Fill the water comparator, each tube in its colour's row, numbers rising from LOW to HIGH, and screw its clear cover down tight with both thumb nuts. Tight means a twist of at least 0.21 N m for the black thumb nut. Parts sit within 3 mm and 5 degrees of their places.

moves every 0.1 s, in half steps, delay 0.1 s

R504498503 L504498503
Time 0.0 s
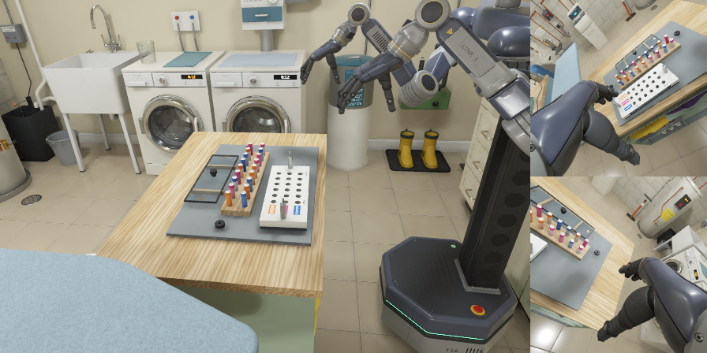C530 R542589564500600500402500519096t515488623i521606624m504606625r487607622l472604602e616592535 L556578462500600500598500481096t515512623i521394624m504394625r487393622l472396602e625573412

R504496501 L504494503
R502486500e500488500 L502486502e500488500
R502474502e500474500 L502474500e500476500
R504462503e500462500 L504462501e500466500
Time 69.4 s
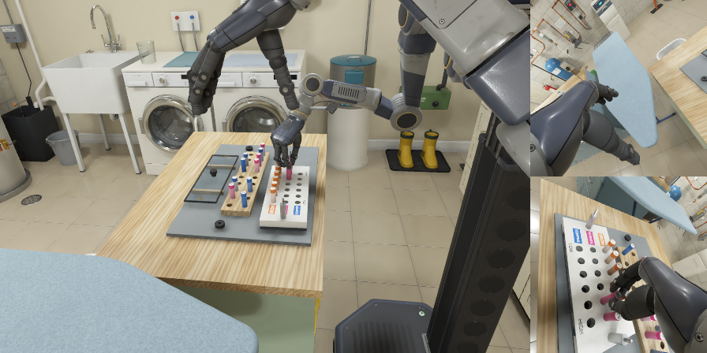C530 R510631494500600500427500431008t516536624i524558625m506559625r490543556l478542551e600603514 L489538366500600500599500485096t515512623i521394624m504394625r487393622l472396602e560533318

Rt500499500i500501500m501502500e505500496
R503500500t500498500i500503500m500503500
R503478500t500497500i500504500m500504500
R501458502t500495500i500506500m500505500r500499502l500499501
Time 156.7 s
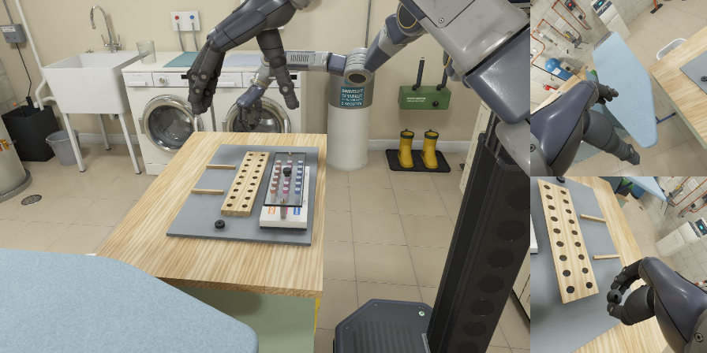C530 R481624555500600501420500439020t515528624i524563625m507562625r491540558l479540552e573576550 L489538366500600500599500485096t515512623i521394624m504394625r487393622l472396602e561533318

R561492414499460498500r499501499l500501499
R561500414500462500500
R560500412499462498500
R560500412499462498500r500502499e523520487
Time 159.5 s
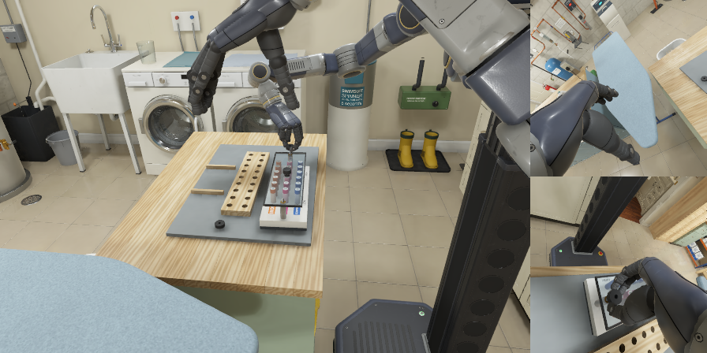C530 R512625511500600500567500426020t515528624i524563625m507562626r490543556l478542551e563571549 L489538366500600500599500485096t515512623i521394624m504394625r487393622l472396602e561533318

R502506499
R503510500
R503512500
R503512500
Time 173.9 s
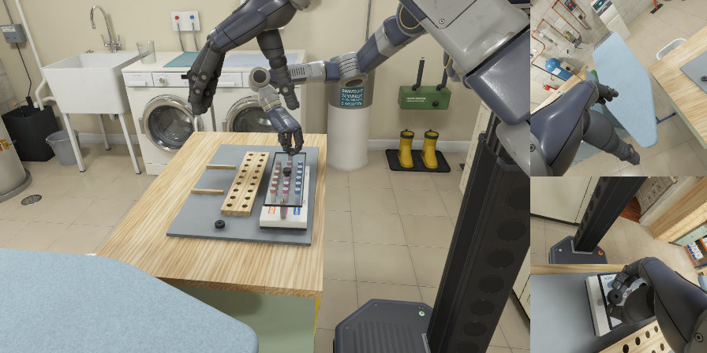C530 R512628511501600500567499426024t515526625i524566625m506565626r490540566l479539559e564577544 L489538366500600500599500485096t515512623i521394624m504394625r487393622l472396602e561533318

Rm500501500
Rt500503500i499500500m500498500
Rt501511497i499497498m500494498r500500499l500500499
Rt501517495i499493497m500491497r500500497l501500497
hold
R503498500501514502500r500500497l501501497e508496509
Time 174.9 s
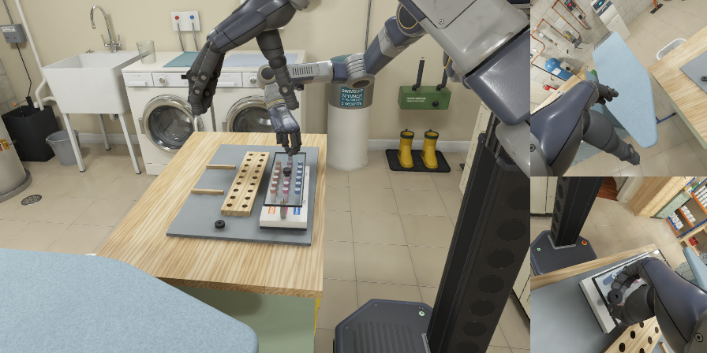C530 R512628511500600500534500406021t514528624i524564625m507564625r491540560l479540555e571579546 L489538366500600500599500485096t515512623i521394624m504394625r487393622l472396602e561533318

R503500500500608500500t502517495i499492498m499491496r500501497l500501498
R503500500500610500500t503519495i499491498m499490496l500501498
R504500502501610502500t503521493i498491497m499489495e592562417
R503500500501604502500r499501499l500501499
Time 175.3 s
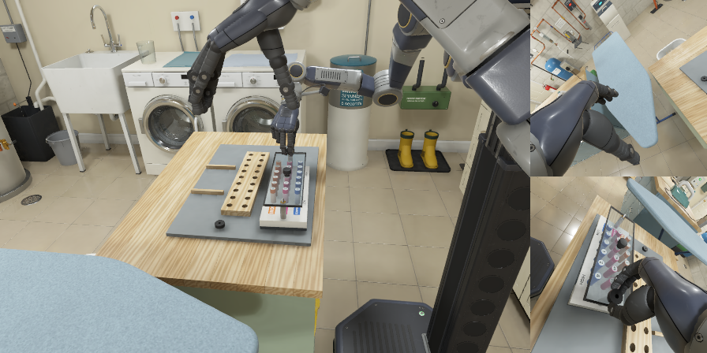C530 R512628511500600500454500411020t514529624i524564625m506564625r491541557l479541552e592591538 L490538366500600500599500485096t515512623i521394624m504394625r487393622l472396602e561533318

R504500499500594500500t503520494i498490497l500501499
R504502499500586500500r499501499e533542370
R501498502502576499500e530516429
R501498502502566499500e538488521
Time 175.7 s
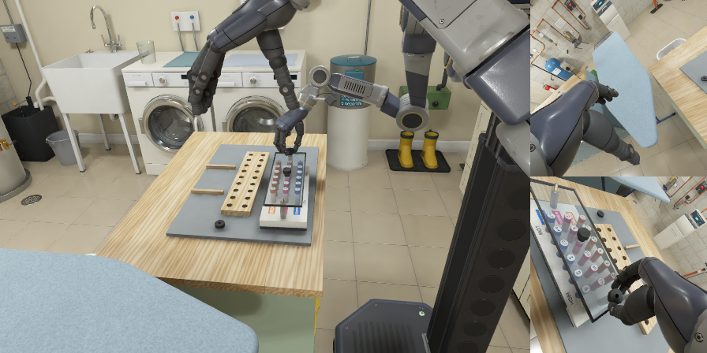C530 R512628511500600499408499462020t514529624i523564625m506563625r490542556l478542551e605602513 L489539366500600500599500485096t515512623i521394624m504394625r487393622l472396602e560533318

R503500500500560500500m500489496r500502499e537476561
R503500500500564500500e519482542
R503500500500578500500e498498504
R503500500500588500500e480510482
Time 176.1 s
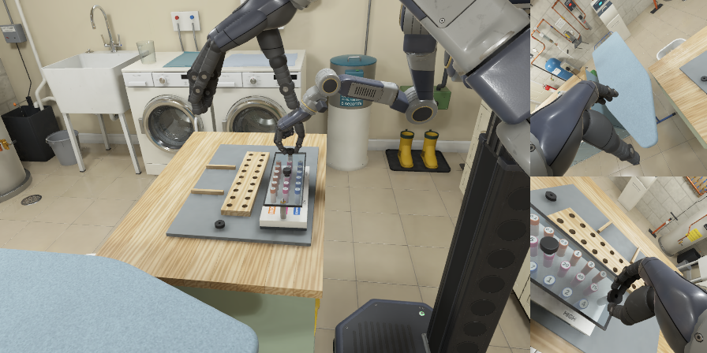C530 R512628511500600500400500510020t515528624i523564625m507563625r490543556l478542551e612599519 L489538366500600500599500485096t515512623i521394624m504394625r487393622l472396602e560533318

R503500500500594500500e458518470
R500498500500598500500e440524443
R498498501500584500500e446526405
R500498500501558502500t503522493i499492498
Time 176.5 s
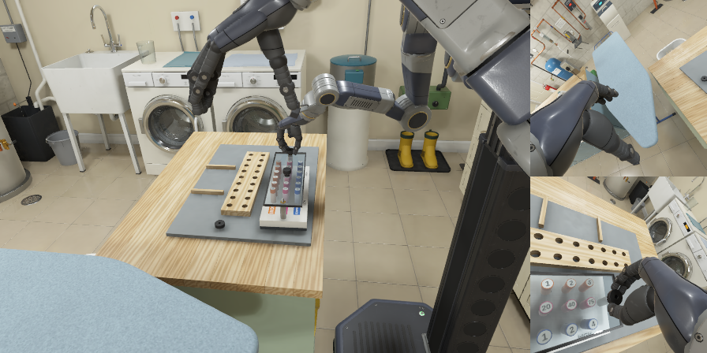C530 R511628511500600500430500572020t514527625i523563625m507562625r490543556l478542551e604603512 L490538366500600500599500485096t515512623i521394624m504394625r487393622l472396602e560533318

R506502501500544500500e481506319
R506502501499540498500e475488321
R504502499500540497500
R503502500502536499500
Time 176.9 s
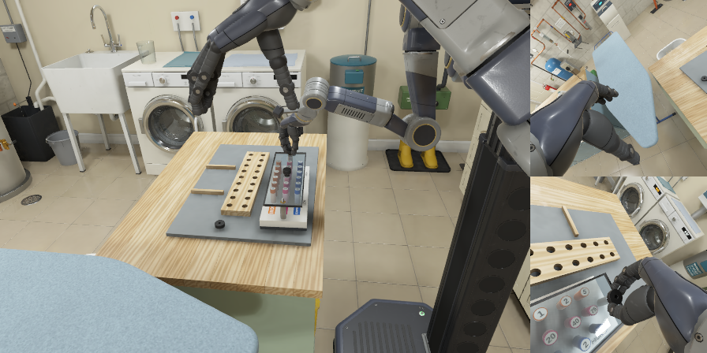C530 R512628511500600500459500591020t514528624i524563625m507563625r490543556l478542551e598604479 L489539366500600500599500485096t515512623i521394624m504394625r487393622l472396602e560533318

R503500500500520500500
hold
hold
hold
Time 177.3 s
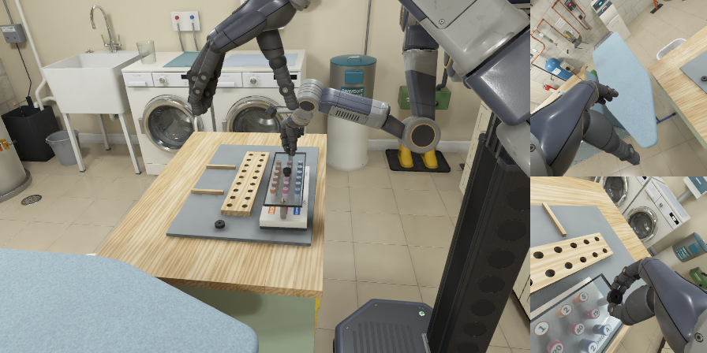C530 R512628511500600501470499596020t514528624i524563625m507563625r490543556l478542551e594601470 L489538366500600500599500485096t515512623i521394624m504394625r487393622l472396602e560533318

Rt502516496i499494498m499493497
R503500500500498500500t501505499i500498499m500498499
R503500500500496500500t500499500i500501500m500501500
R503500500500490500500t500497500i500502500m500502500
R503500500497474500500t500496500i500503500m500503500
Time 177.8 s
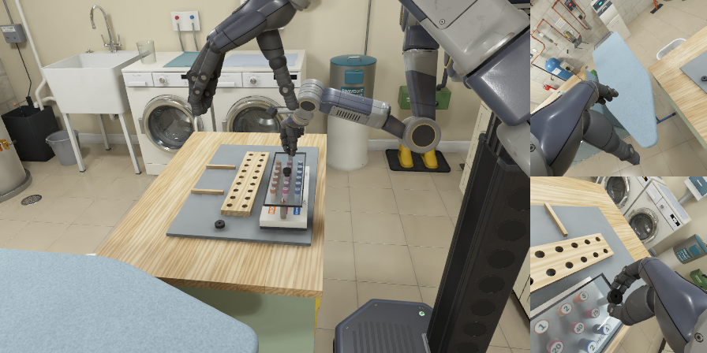C530 R512628511500600501468499595023t514527625i524565626m506564626r490543556l478542551e594602471 L489539366500600500599500485096t515512623i521394624m504394625r487393622l472396602e560533318

R504500502497456500500t500496500i500504500m500505500
R503498503500452500500t500495500i500507500m500508500r500499502l500500503e537514568
R500496503500454500500i500505500m500506500r500498506l500499504e526500507
R503498500498458501500t501498500r500498504l501498506
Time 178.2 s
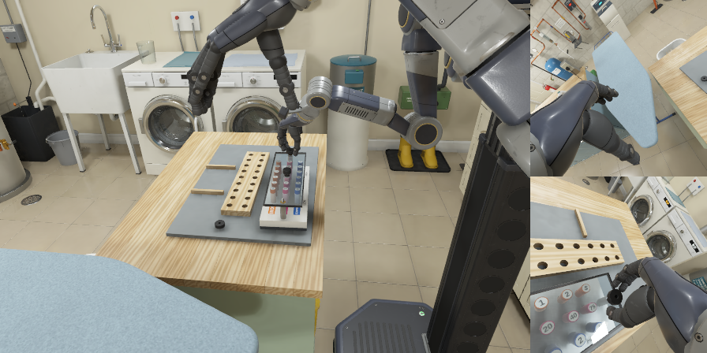C530 R512628511500600500441500580035t514522624i524571626m506572626r490543557l478542552e601604483 L490538366500600500599500485096t515512623i521394624m504394625r487393622l472396602e560533318

R503498500500458500500r500498506l500499503e516490456
R503498500500456500500r500499505l500500502
R504498502500438500500l500500502
R503500503500416500500r500500502
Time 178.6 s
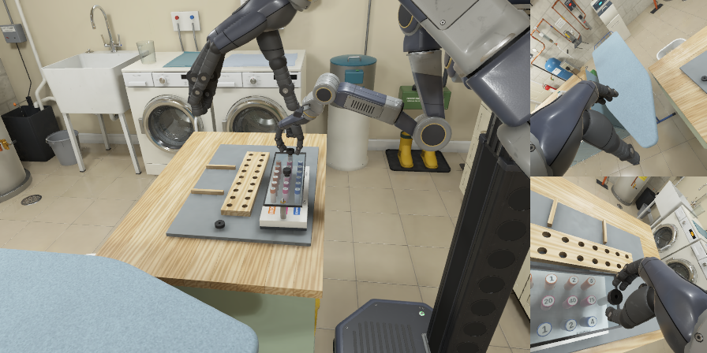C530 R512628510500600500417501555038t515520624i524573625m506573626r490540564l478540557e604603476 L489539365500600500599500485096t515512623i521394624m504394625r487393622l472396602e560533318

R502498506500402500500r500500501
R503496503500394500500r500500501
R501498502498390501500l501499501
R500498500498390501500
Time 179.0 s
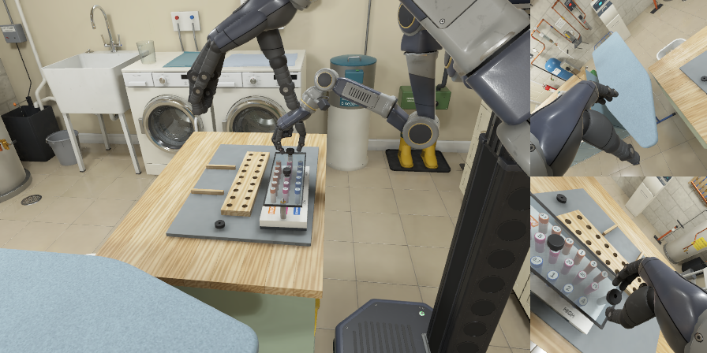C530 R512628511500600501401500484038t515520624i524573625m506573626r490540566l478540558e602604485 L489538366500600500599500485096t515512623i521394624m504394625r487393622l472396602e560533318

R503500500500390500500e459492634
R504502502499390498500
R507502505499390498500
R506502501499388498500
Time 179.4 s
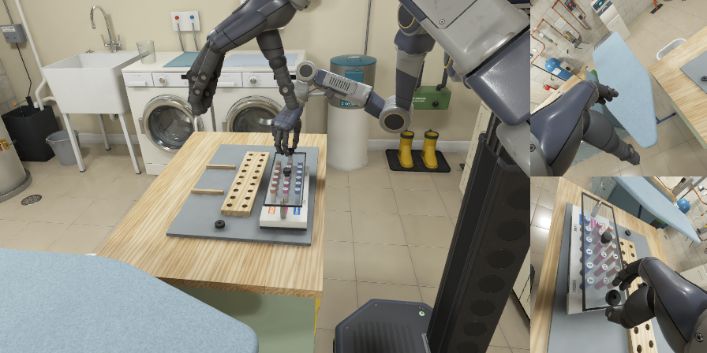C530 R511627511499600500446500416038t515520624i524573625m506573626r490540566l479539559e593603512 L489538366500600500599500485096t515512623i521394624m504394625r487393622l472396602e560533318

R506504501500390497500
R503502500500390497500e418438583
R503502500499390498500e416418587
R504502502500392500500e412400579
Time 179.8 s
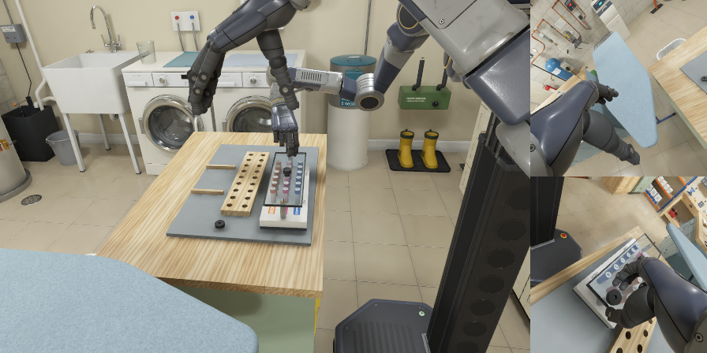C530 R511628510500600500527500404038t515520624i524573625m506573626r490540566l479539559e577592533 L489539366500600500599500485096t515512623i521394624m504394625r487393622l472396602e560533318

R504502505500422500500e434420549
R503500503499466498500
hold
hold
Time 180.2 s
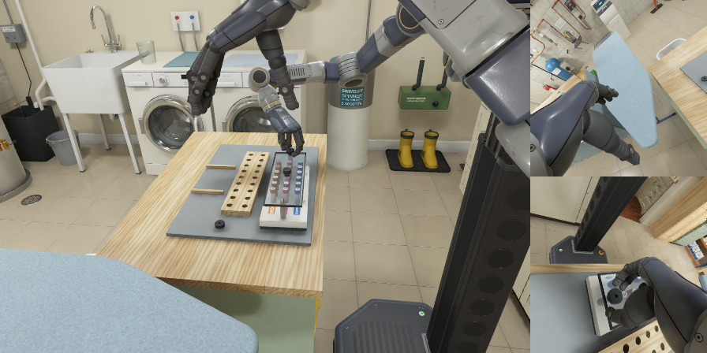C530 R511628511501600500567499426038t515520624i524573625m506573626r490540566l479539559e564577544 L489539366500600500599500485096t515512623i521394624m504394625r487393622l472396602e561533318

Rt500501500i500499500m500499500
Rt500505500i500494500m500494500
Rt500505500
Rt500505500i500494500m500494500
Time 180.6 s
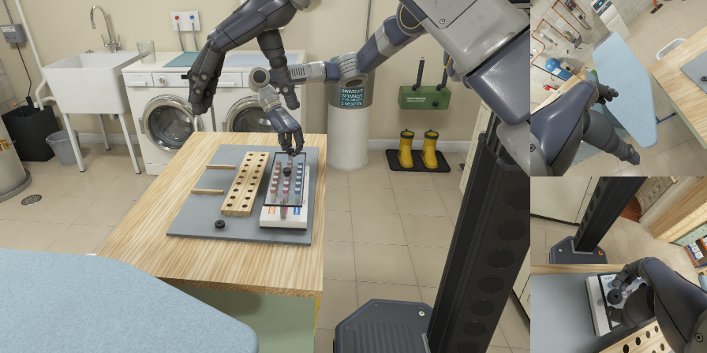C530 R512628511501600500567499426031t515523624i524569626m506570626r490540566l479539559e564577544 L489538366500600500599500485096t515512623i521394624m504394625r487393622l472396602e561533318

Rt500504500i500494500m500494500
Rt500504500i500494500m500494500
Rt499500500i500499500m500497500
Rt500508498i499496498m500496498r500500499
Rt501517495i498492497m500493496r500500497l500500497
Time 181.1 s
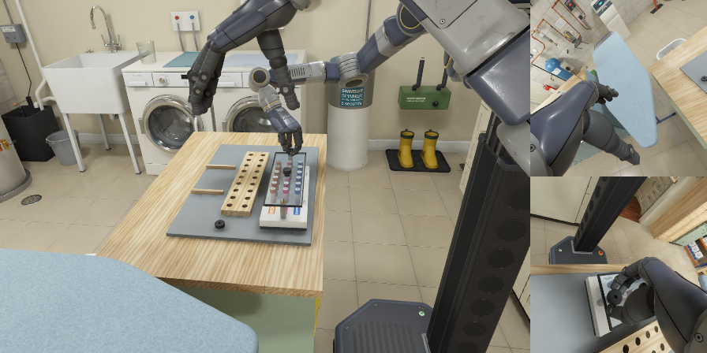C530 R512628511501600500567499425023t515526625i524564626m506564626r490540566l479539559e564577544 L490538366500600500599500485096t515512623i521394624m504394625r487393622l472396602e561533318

Rt502519494i498490497m500492496l501500497
Rt501514496i499492498m500494497r500500497
R504498502501516502500r500500497l501501498e510494512
R504500502501542502500m499493497l500500498e532500520
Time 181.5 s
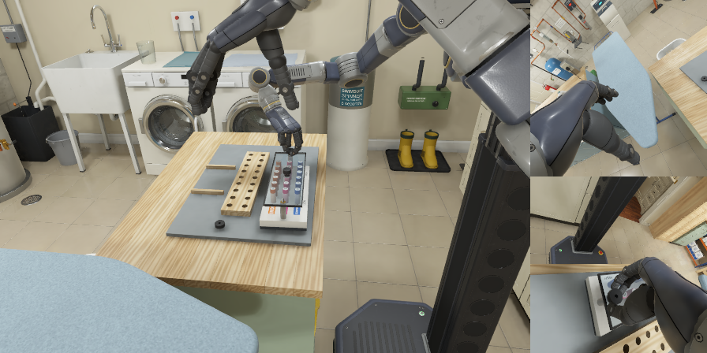C530 R512629511501600500565500424021t515528624i524564625m507564625r490540563l479539556e564577544 L489539366500600500599500485096t515512623i521394624m504394625r487393622l472396602e561533318

R503500500498570501500r500500497l500500498
R503500500498594501500t504516496i498492498m499492497r500500497l500500498
R503500500500606500500t504517495l500501498e599552479
R503500500500608500500t504518495i498491497m500492497r500501497l500501498
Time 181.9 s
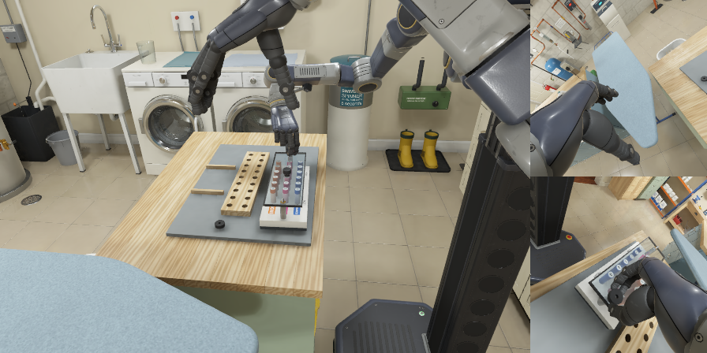C530 R512629511500600500513500401020t514528624i524563625m506564625r490540559l479540553e577582546 L489538366500600500599500485096t515512623i521394624m504394625r487393622l472396602e560533318

R503500500500608500500t504520494i498490497m500491497l500501498
R503502500500610500500e589562417
R503502500500604500500r500501499l500501499
R503500500500592500500i499489497m500491496
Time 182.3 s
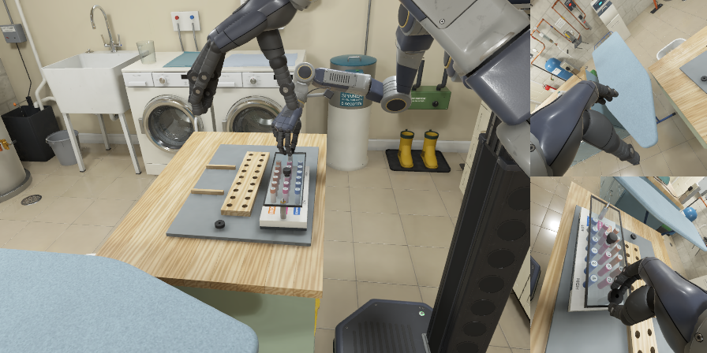C530 R512629511500600500436500424020t514529624i524564625m506564625r490541557l478541551e598595533 L490539366500600500599500485096t515512623i521394624m504394625r487393622l472396602e560533318

R503502500502584499500e530540372
R501500502502574499500t505519494m500490496r499502499e531512436
R501498502502564499500e540484527
R503500500500560500500e537474561
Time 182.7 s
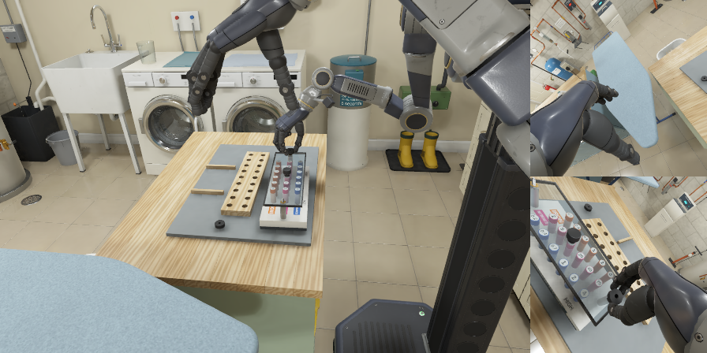C530 R512628511500600500403500474020t515528624i525563626m506563625r490542556l478542551e607603511 L489539366500600500599500485096t515512623i521394624m504394625r487393622l472396602e560533318

R503502500500566500500e517484540
R503502500500578500500e497500503
R503500500500588500500e478512482
R503500500500596500500e455518470
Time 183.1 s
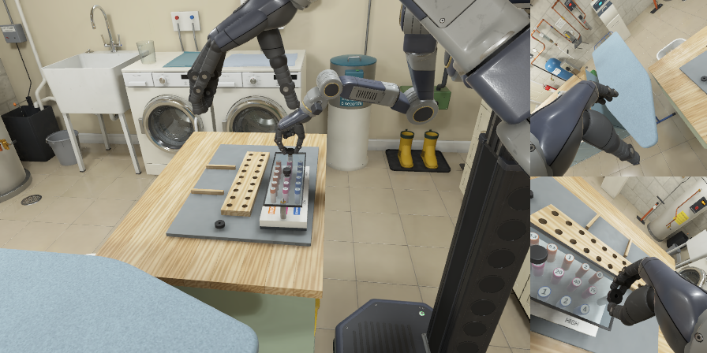C530 R512629511500600500404500528020t515528624i525563626m506563625r490543556l478542551e612599518 L490538366500600500599500485096t515512623i521394624m504394625r487393622l472396602e560533318

R500500500500598500500t504521493i497490496m500492497e439526441
R501500502500576500500e450524417
R501498502500548500500
R501500502500532500500
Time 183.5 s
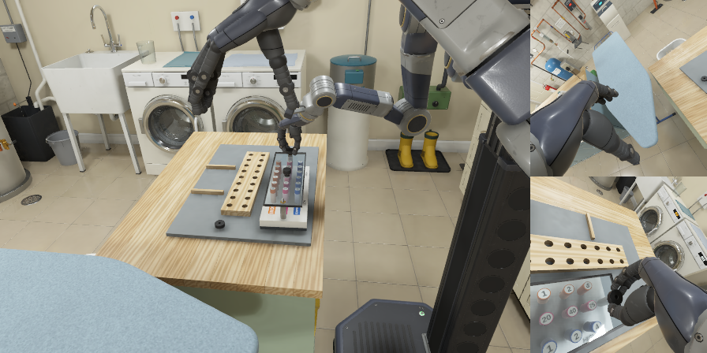C530 R511629511499600500438500578020t514527624i523562625m506562625r490543556l478542551e602604508 L489538366500600500599500485096t515512623i521394624m504394625r487393622l472396602e560533318

R504500502500528500500e486496344
R506502501500526497500e481484347
R506502501500526497500
R503500500500528500500
